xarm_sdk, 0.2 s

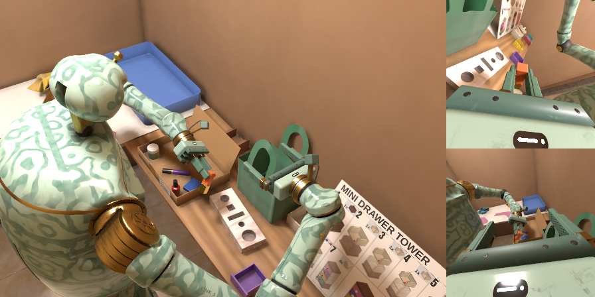R 461 -136 382, -11 99 -7, 99 11 0, 110. L 388 45 178, 13 -95 -28, -76 -28 59, 20. Base. Camera -27 -767 1180, 36 62 -70, 88 -48 2
right.set_servo_cartesian([461.2, -135.9, 382.0, 177.0, -86.1, 99.0])
right.set_gripper_position(850)
left.set_servo_cartesian([388.0, 45.3, 178.5, 115.4, -49.1, -12.0])
left.set_gripper_position(156)
base.move(0.0, 0.0, 0.0)

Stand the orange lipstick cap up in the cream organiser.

right.set_servo_cartesian([461.1, -135.8, 382.1, 177.0, -86.1, 99.1])
left.set_servo_cartesian([399.4, 22.8, 188.9, 103.7, -57.1, 5.7])
left.set_gripper_position(109)
